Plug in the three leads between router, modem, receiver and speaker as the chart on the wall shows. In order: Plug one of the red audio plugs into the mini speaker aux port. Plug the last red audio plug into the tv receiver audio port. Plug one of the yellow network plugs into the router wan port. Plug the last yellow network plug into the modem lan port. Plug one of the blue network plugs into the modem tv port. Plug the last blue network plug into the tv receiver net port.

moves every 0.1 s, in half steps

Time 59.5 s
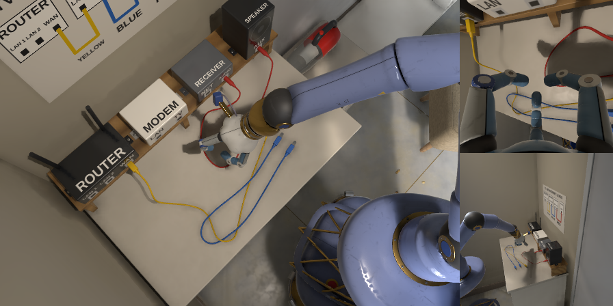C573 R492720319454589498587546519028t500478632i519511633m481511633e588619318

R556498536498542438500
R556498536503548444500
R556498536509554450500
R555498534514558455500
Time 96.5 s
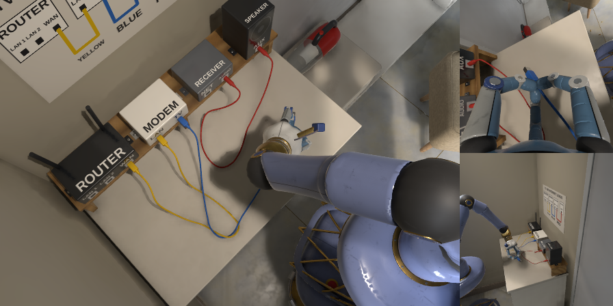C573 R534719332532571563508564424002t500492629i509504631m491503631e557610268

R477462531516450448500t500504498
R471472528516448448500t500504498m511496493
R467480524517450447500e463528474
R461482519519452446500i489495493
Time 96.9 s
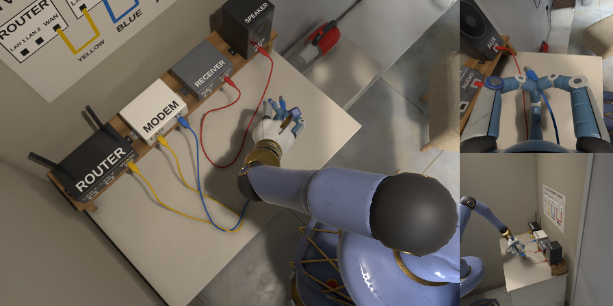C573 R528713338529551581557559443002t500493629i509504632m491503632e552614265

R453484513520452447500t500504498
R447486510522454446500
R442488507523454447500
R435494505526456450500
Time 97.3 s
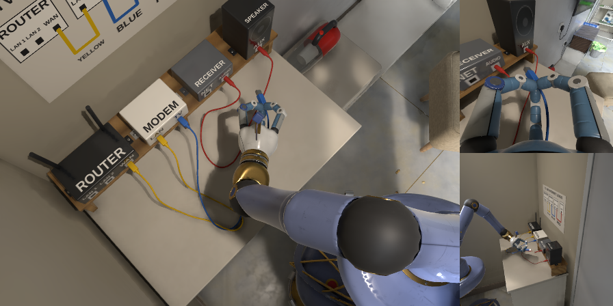C573 R518710341517532593587540470002t500493630i509503632m491503632e544621259

R432506505527458452500
R427520506528460453500
R427538509527464458500
R434550513525470465500
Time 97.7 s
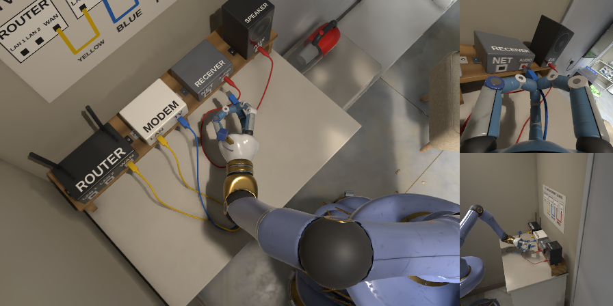C573 R502713342498511599599511501002t500493630i509503632m491503632e534635255

R450552513518478476500
R465542509512484484500
R481524506506490492500
hold
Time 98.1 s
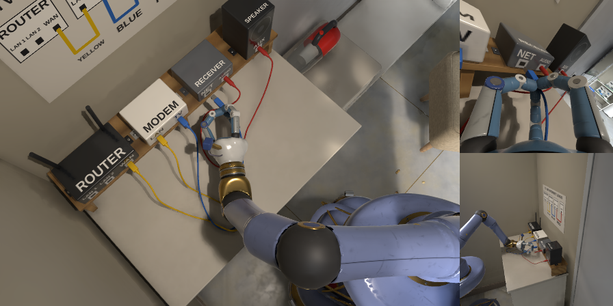C573 R494721344487501599599496513002t500493630i509503632m491503632e528648254

hold
R500500500
R493498504496498496500
R484494509493498493500
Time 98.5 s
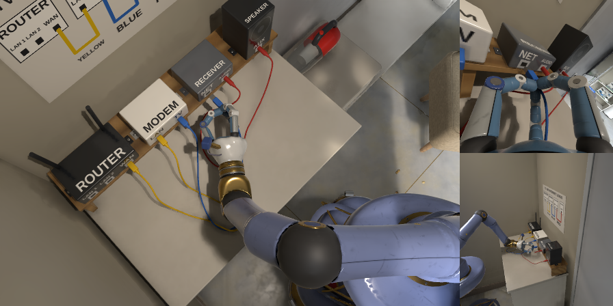C573 R493721345486503599599495514002t500493630i509503632m491503632e528648254

R488496511
R495502512
R499506511
R498506510
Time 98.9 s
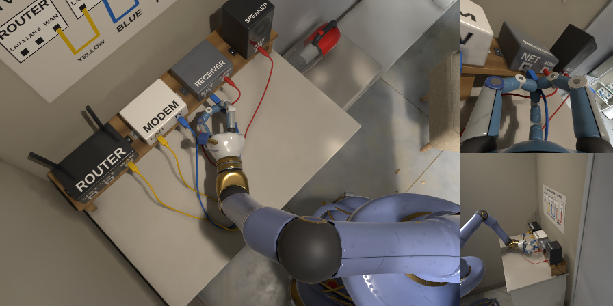C573 R492721347486505599599494514002t500493630i509504632m491503632e528648256

R497502508
R494500508
R491498511
R489498512
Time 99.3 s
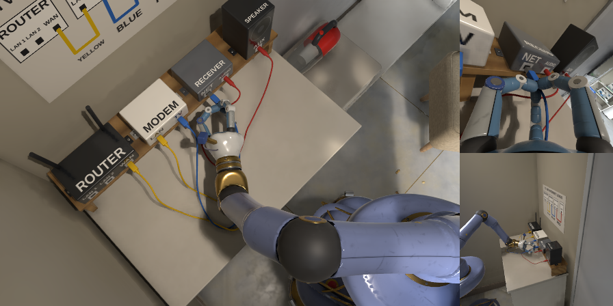C573 R491721347486505599599494514002t500494629i509505632m490504632e528648257

R491498511
hold
R495500510500500500500
R495500510
R497500508
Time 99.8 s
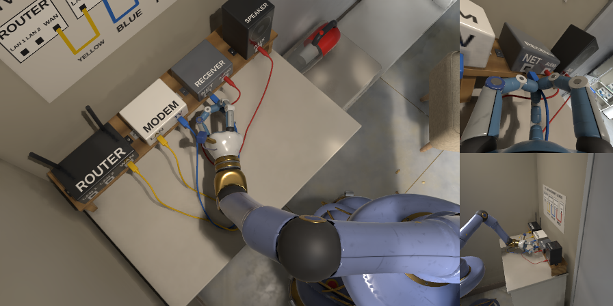C573 R491721347486505599599494514002t500494628i509505632m490505632e528648257

R503500500
R513500491
R519500483
R521498479t500502500i492496494m509496494
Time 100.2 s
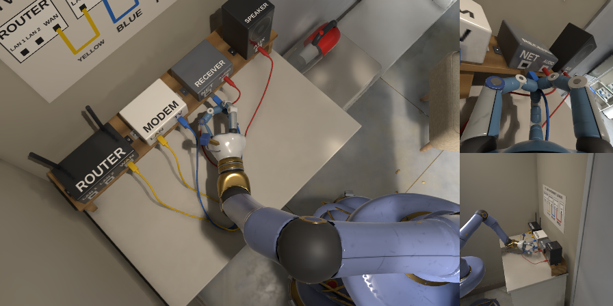C573 R493721346486505599599494514002t500493629i509504633m490504633e528647256

R512498487
R504500496
hold
hold
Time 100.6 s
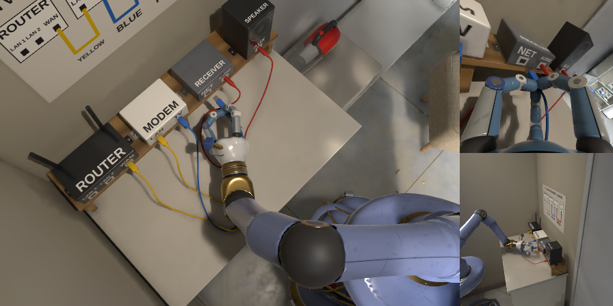C573 R495721344486505599599494514002t500493630i509504633m490504633e529646255

R493494501500498503500
R483490502500494506500
R483490505498492507500
R485496508498492507500
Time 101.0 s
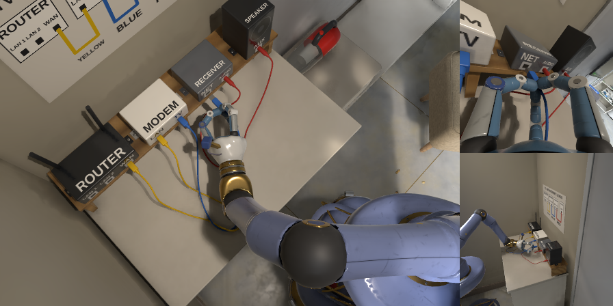C573 R492720344483505598598496517002t500493630i509504633m490504633e529645255

R492500509
R497504511
R499506511
R499506511
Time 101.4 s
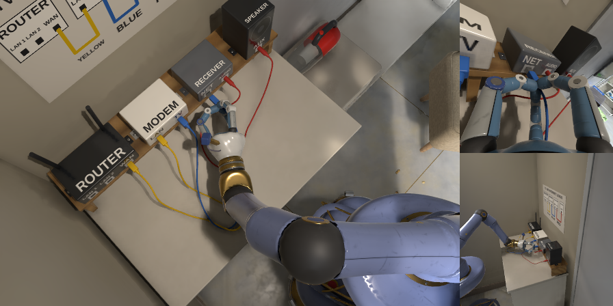C573 R491721347481505598598499520002t500493630i509504633m490504633e528646256

R497502508
R494498505
R494498505i491496494m510496493
R493498507t500503499i490495493m511495493
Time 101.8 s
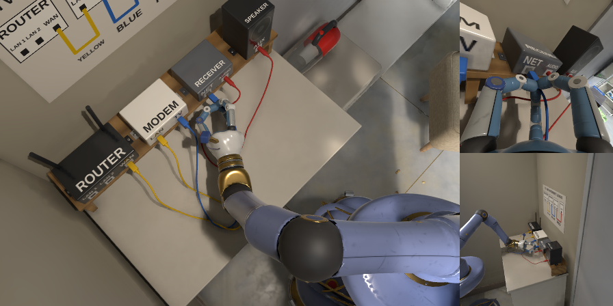C573 R490721348481505598598499520002t500493630i509504633m490504633e528647257

Rt500504498i489494492m512495492
Ri488494491m513494491
R497498503
hold
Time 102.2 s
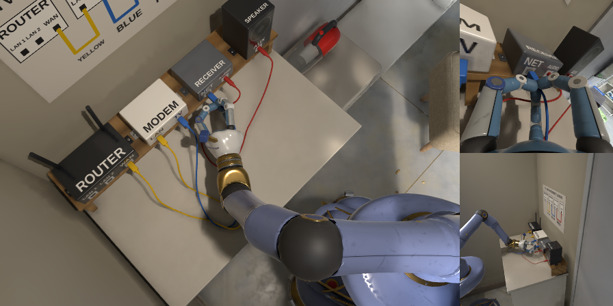C573 R489721348481505598598499520002t500494630i509504633m490504633e528647257

hold
R493500507
R488500511
R485498516
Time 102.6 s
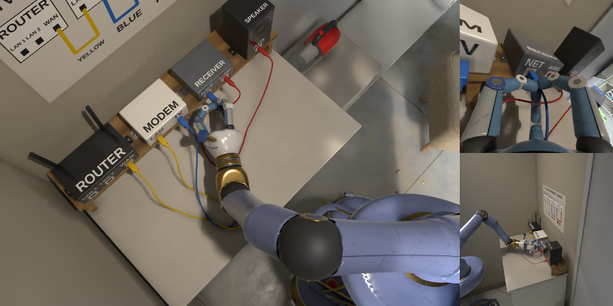C573 R489721348481505598598499519002t500494629i509505633m490505633e528647257

R483498517
R482498519
R482496516
R483498517
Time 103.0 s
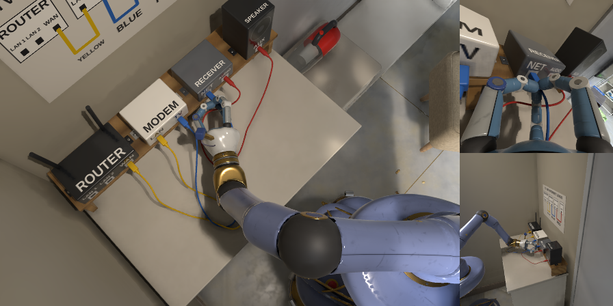C573 R488721349481505598598499519003t500496629i509507632m490507632e528648258

R486500520
R486500518t500502499
R486498515
R494498508
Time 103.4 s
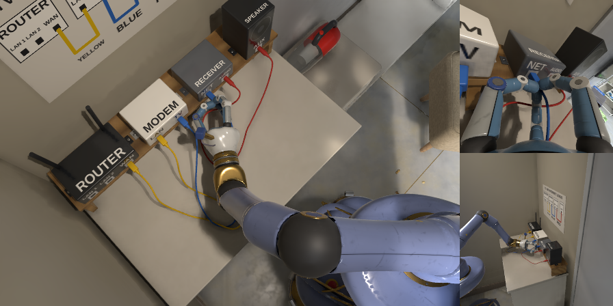C573 R488721349481505598598499519003t500496628i509507632m490507632e528648258

R501498501
R506498498e501500489
R506498495
R504498496
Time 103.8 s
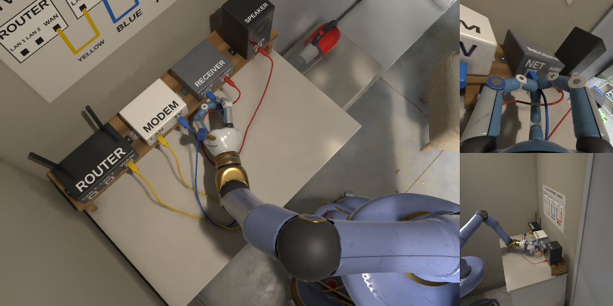C573 R489721349480505598598499520002t500494630i509504633m490504634e528648257

Ri489494492m512494491
Ri488494491m513494490
Rt500505497
hold
R499500501
R496500504
Rt500501498i492497493m509497492
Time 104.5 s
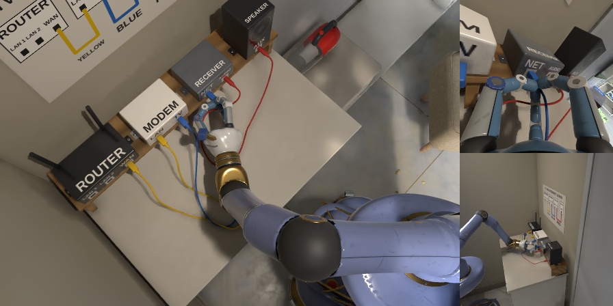C573 R489721349481505598598499520002t500494630i509504633m490504634e528648257

R499498501t500494501i501501497m501501496
R501498499t500488503i506505499m495505499
R505498490t500495503i502502501m499503500
R512498471t500493502i506504502m495505501
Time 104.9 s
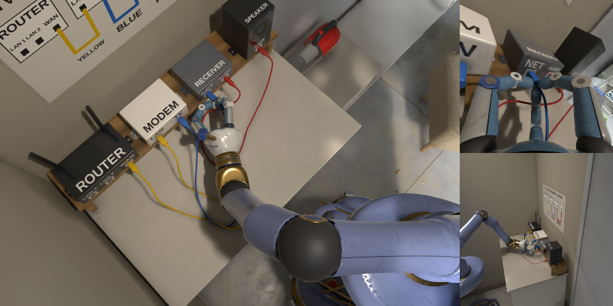C573 R489721348480505598598499520013t500485632i512507632m488507632e528647256

R518496451t500493500i507504500m493504500
R529478434i507504500
R540458424t500499500i501501500m499500500
R547436429t500496500i504502500m496502500
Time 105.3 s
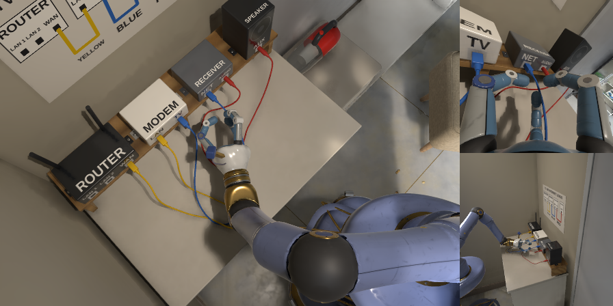C573 R493718338480505598598499520026t500479632i518510632m482510632e532640249

R549422441t500491501i508504500m492505500
R548416449501502501500t500487503i513507504m485509504
R547416453t500486508i515509511m480512512
R540430461t500489509m486508511
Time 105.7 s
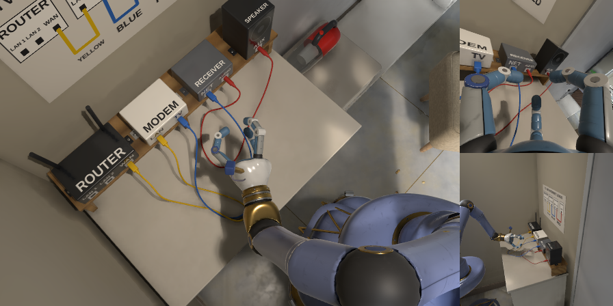C573 R505700324479505598598499521054t500466636i530517638m468518638e545622244

R531448472m495503506
R516470485t500497503m502499501
Rt500497502
Rt500499500
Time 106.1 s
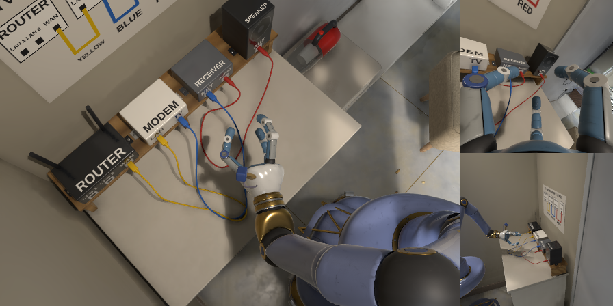C573 R509693320480505598598499520067t500459644i536521643m463521644e552616243

hold
hold
hold
hold
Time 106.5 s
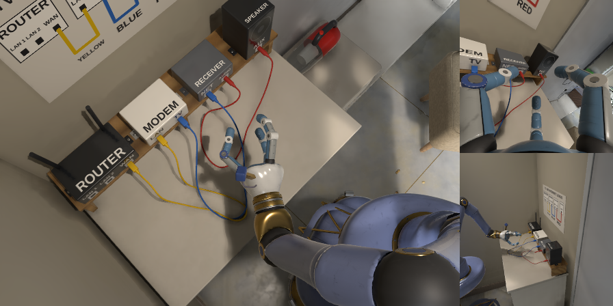C573 R509693320480505598598499520067t500459643i536521643m464521644e552616243

hold
hold
hold
hold
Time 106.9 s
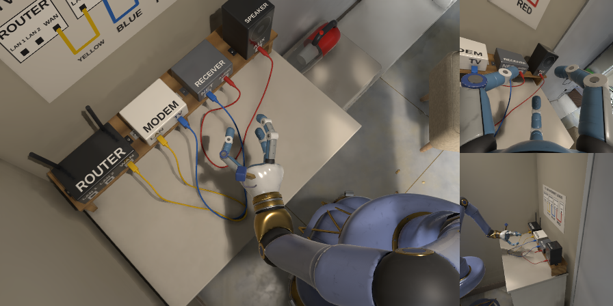C573 R509693320480505598598499520067t500459643i536521643m464521644e552616243

done
